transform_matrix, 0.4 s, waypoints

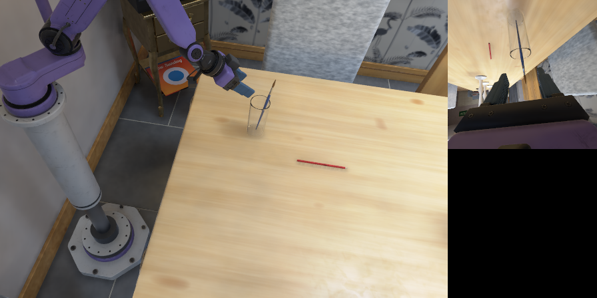R 544 200 960, 65 32 -69, -44 90 0, 60. Camera 576 -567 1670, -6 59 -80, 99 16 4
matrix: -0.621 -0.443 0.647 0.544 -0.306 0.897 0.320 0.200 -0.722 0.000 -0.692 0.960; gripper: 0.060

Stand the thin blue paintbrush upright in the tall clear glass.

done
